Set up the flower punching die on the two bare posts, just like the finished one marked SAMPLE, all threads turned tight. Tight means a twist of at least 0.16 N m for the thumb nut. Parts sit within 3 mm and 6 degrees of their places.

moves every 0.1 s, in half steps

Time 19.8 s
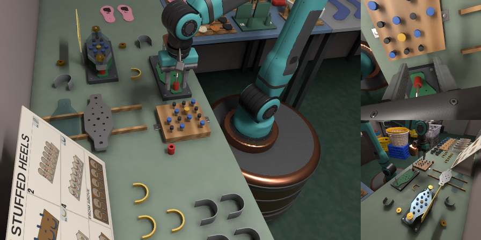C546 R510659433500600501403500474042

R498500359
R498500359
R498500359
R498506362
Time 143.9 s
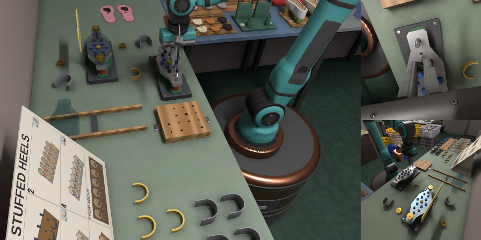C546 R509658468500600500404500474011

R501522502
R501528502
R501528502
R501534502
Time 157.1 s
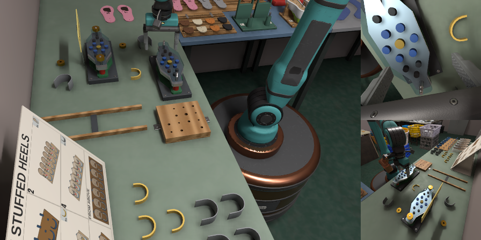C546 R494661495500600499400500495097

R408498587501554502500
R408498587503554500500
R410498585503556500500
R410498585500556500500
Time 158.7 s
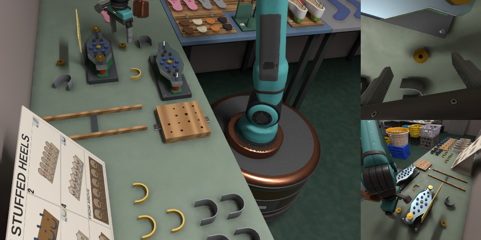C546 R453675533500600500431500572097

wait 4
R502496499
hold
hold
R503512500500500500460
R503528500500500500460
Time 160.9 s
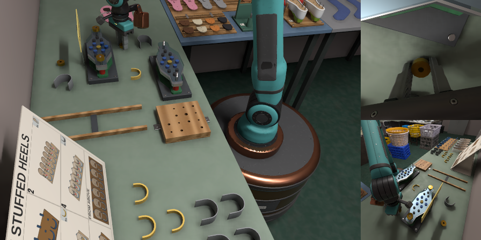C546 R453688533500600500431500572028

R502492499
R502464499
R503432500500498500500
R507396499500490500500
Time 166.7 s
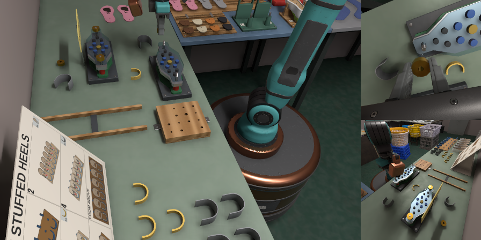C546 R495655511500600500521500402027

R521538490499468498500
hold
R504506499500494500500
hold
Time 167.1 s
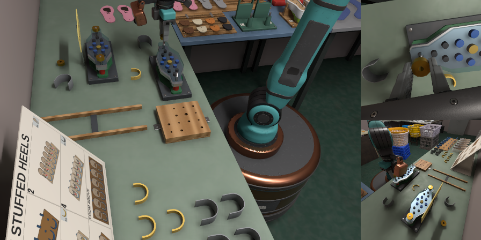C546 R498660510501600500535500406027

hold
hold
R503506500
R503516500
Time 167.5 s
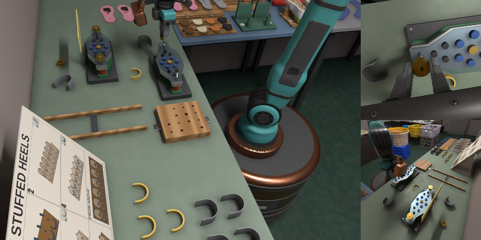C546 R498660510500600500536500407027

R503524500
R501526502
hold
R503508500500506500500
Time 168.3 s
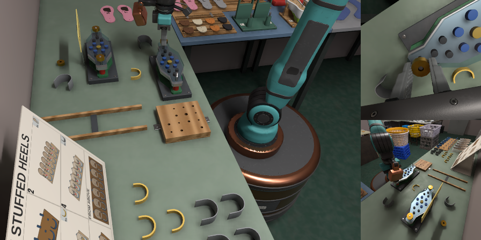C546 R498664510500600500490500400027

R503498500500634500500
R503498500500636500500
R503498500500636500500
R503498500500636500500
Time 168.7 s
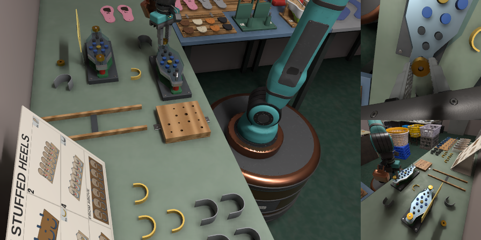C546 R498664510500600500423500436027

R503498500500636500500
R503498500500636500500
R503498500500636500500
R503498500500636500500
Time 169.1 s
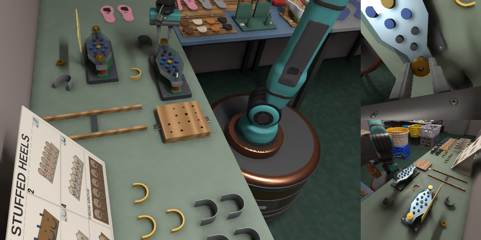C546 R498664510500600500400500508027

R503498500500636500500
R503498500500636500500
R503498500499636498500
R503498500499636498500
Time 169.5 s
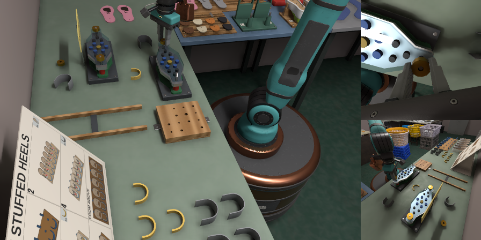C546 R498665510500600500434500575027

R503498500499636498500
R503498500500628500500
R503498500500594500500
hold
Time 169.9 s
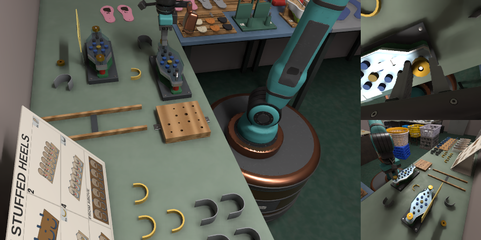C546 R498665510500600500494500600027

hold
hold
hold
hold
R503498500500500500510
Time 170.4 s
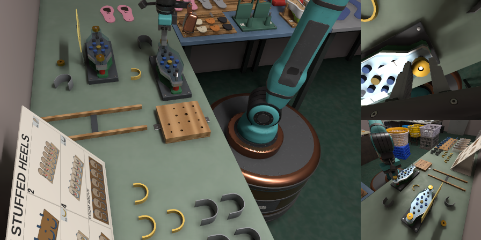C546 R498665510500600500498500600027

R503498500500500500508
hold
hold
R500498500500476500500
R500496500500434500500
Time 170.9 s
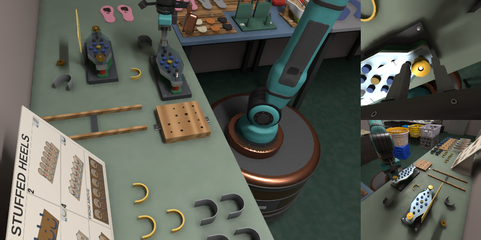C546 R498665510500600500496500600035

R500496500500396500500
R503496500500374500500
R503498500500364500500
R503498500500362500500
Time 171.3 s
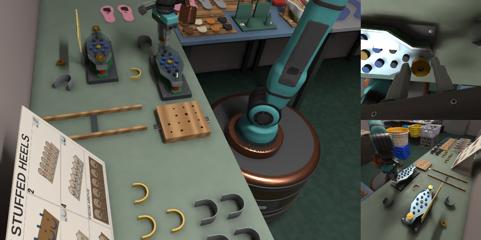C546 R498664510500600500437500578035

R503498500500362500500
R503498500500362500500
R503498500500362500500
R503498500500362500500
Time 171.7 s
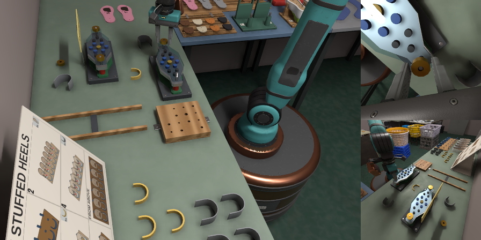C546 R498664510500600500401500510035

R503498500500362500500
R503498500500360503500
R503498500498360501500
R503496500498362501500
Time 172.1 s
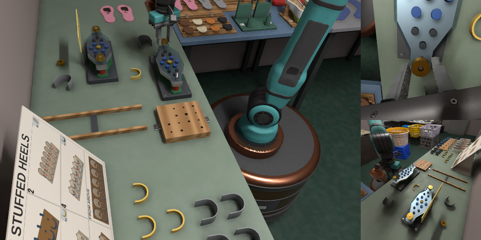C546 R498665510500600500423500436035

R503496500500362500500
R501498502501362502500
R503498500498362501500
R503498500498362501500
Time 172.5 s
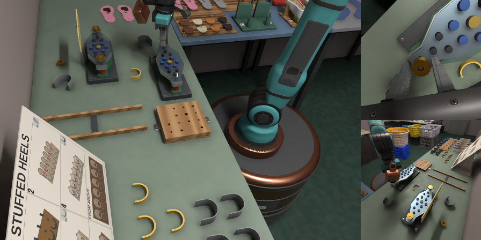C546 R498664510500600500491500400035

R503498500498362501500
R500498500500362500500
R500498500500362500500
R503498500500362500500
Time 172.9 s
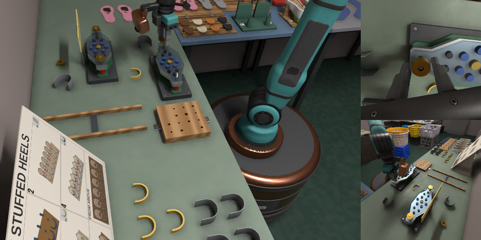C546 R498664510500600500564500423035

R503498500500360500500
R503498500500360500500
R503498500500362500500
R503498500500362500500
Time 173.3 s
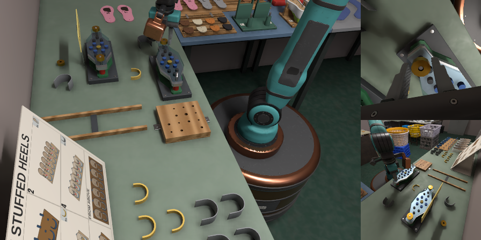C546 R498665510500600500600500492035

R503496500500362500500
R501496502500362500500
R501496502499386498500
R503498500499426498500
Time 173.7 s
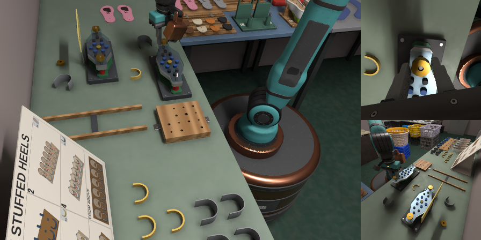C546 R498664510500600500578500563035

hold
hold
hold
hold
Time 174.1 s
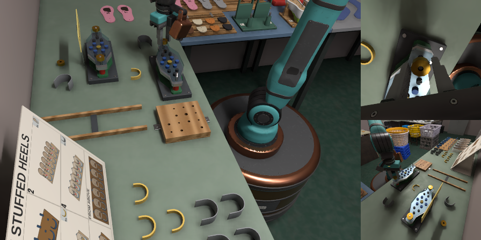C546 R498664510500600500567500574035

R500498500501500502479
hold
hold
hold
R501498502500508500500
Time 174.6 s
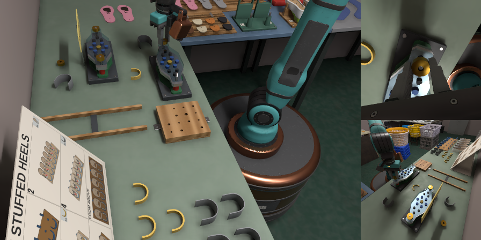C546 R498664510500600500567500574027

R501498502500544500500
R501498502500588500500
R501498502500620500500
R501498502500634500500
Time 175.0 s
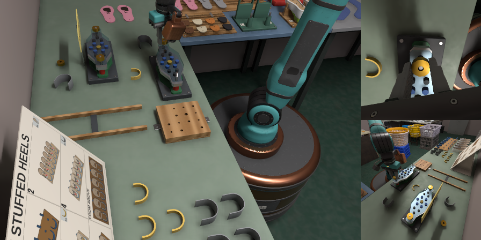C546 R498664510500600500590500544027

R503498500500638500500
R503498500500640500500
R503498500500640500500
R503498500500640500500
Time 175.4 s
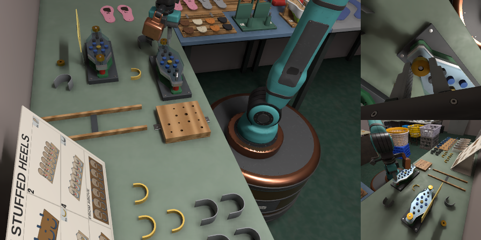C546 R498664510500600500595500468027

R503498500500638500500
R503498500500638500500
R503498500500638500500
R503498500500640500500
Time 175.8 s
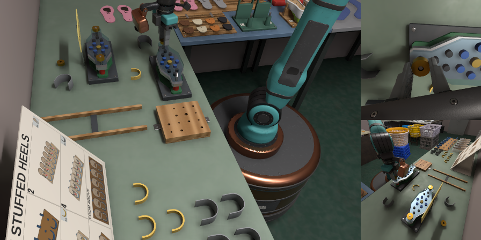C546 R498665510500600500544500410027

R503498500500640500500
R503498500500640500500
R503498500500638500500
R503498500500638500500
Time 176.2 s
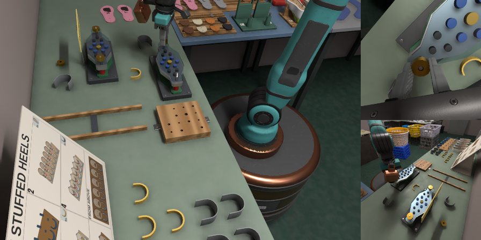C546 R498665510500600500466500406027

R503498500500638500500
R503498500500640500500
R503498500500640500500
R503498500500640500500
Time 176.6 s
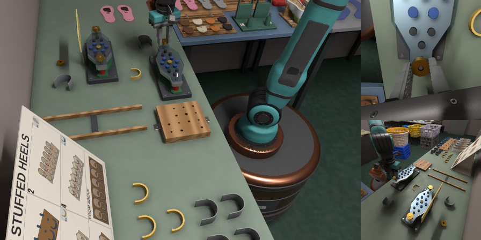C546 R498665510500600500409500458027

R503498500500638500500
R502498499500638500500
R502498499500638500500
R502498499500640500500
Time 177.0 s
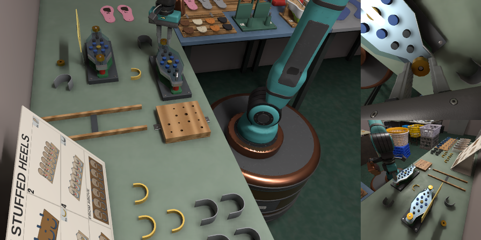C546 R498665510500600500406500535027

R502498499500640500500
R502498499498640501500
R503498500498638501500
R503498500498632501500
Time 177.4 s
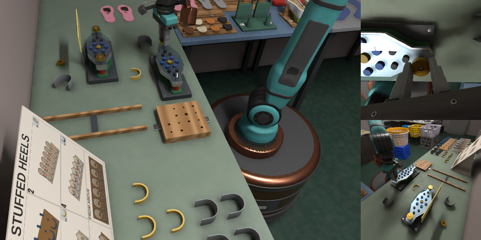C546 R498665510500600500459500591027

R503498500500596500500
hold
hold
hold
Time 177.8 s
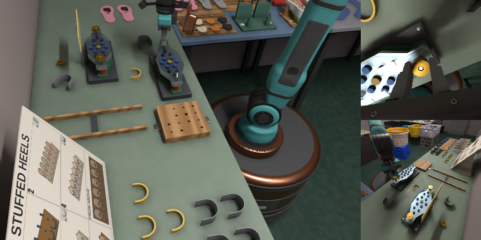C546 R498665510500600500500500600027

hold
hold
R500498500500500500510
R500498500500500500508
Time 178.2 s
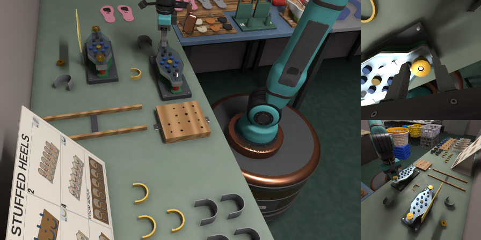C546 R498665510500600500500500600037

hold
R503498500
R503498500498476501500
R503498500498436501500
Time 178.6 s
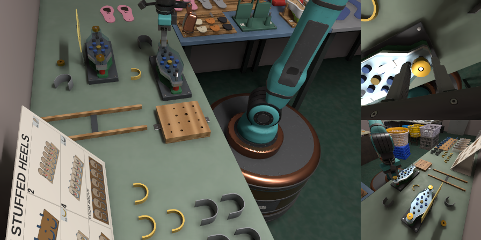C546 R498665510500600500494500600035

R503498500500396500500
R503498500500374500500
R503498500500366500500
R503496500500364500500
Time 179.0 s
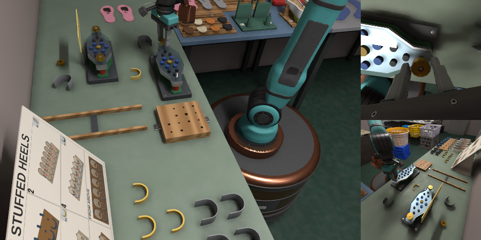C546 R498665510500600500431501573035

R503496500501362502500
R503498500501362502500
R503498500500362503500
R503498500500362500500
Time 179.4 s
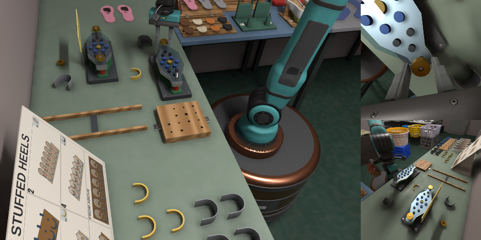C546 R498665510500600500400500503035

R503498500500362500500
R503498500500362500500
R502498499498362501500
R503498500498364501500
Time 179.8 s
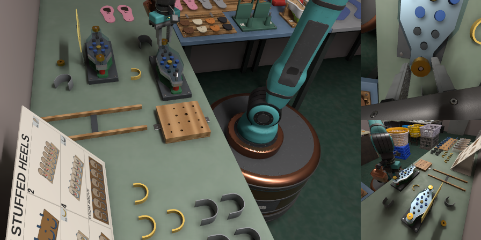C546 R498665510500600500427500431035

R501498502498364501500
R501498502501364502500
R501496502501362502500
R503496500500362500500
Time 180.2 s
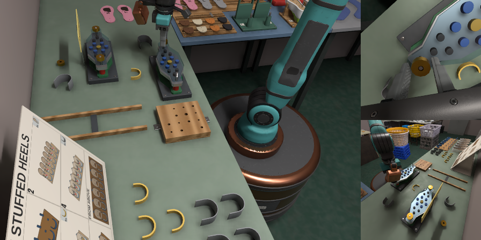C546 R498665510500600500497500400035

R503496500500362500500
R503498500500362500500
R503498500498362501500
R503498500498362501500
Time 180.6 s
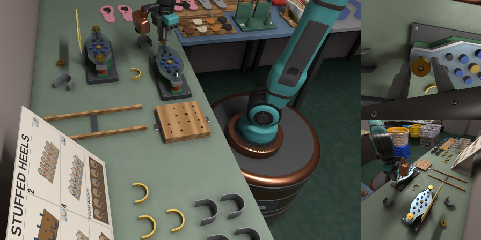C546 R498665510500600500569500427035

R503498500499362498500
R502498499500364500500
R502498499500364500500
R501498502500364500500
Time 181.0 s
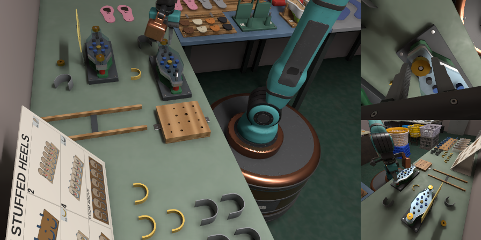C546 R498665510500600500600500497035

R501498502500362500500
R501498502500362500500
R503498500500386500500
R503498500500428500500
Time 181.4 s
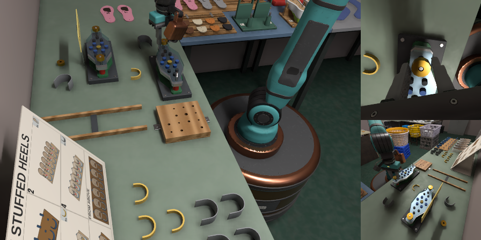C546 R498665510500600500577500564035

hold
hold
hold
hold
R503498500500500500479
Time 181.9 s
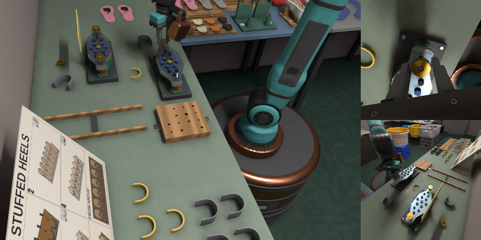C546 R498665510500600500572500570035

hold
hold
hold
R503498500500506500500
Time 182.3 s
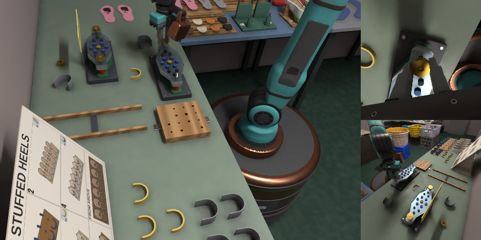C546 R498665510500600500572500570027

R503498500500542500500
R503498500500586500500
R503498500500618500500
R503498500500632500500
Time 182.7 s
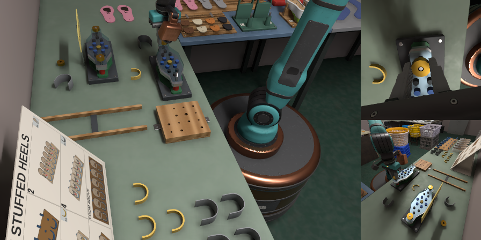C546 R498665510500600500595500530027

R503498500500636500500
R502498499500638500500
R502498499500638500500
R502498499500638500500
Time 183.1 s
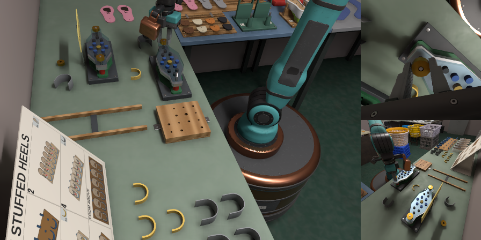C546 R498665510500600500589500454027

R502498499500638500500
R502498499500638500500
R502498499500636500500
R502498499500636500500
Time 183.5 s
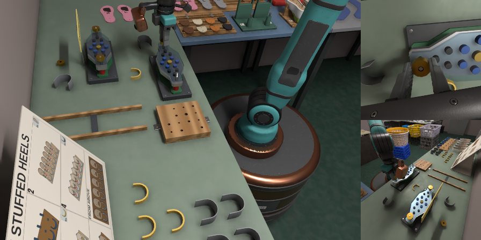C546 R498665510500600500531500405027

R502498499500638500500
R500498500500638500500
R501498502500638500500
R501498502500638500500
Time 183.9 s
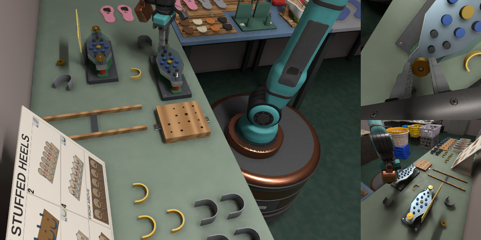C546 R498665510500600500455500411027

R501498502500638500500
R500498500500638500500
R500498500500638500500
R503498500500638500500
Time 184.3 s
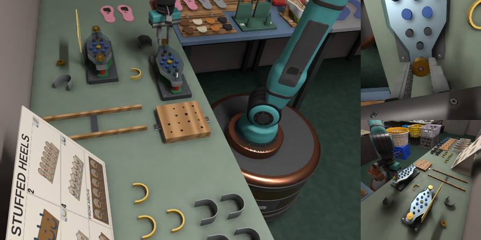C546 R498665510500600500405500469027

R501498502500636500500
R501498502500636500500
R503498500500638500500
R503498500500638500500
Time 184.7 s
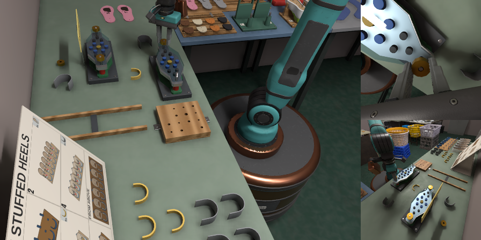C546 R498665510500600500411500545027

R503498500500638500500
R503498500500638500500
R503498500500638500500
R503498500500630500500
